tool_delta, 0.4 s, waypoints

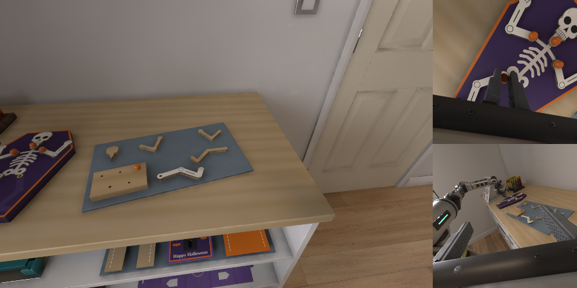R 301 89 201, -97 7 24, 25 11 96, 110. L -527 340 344, -22 94 26, 77 0 64, 13. Camera 403, 0 63 78, 100 0 0

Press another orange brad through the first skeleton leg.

R500500501 L498500503500500500487
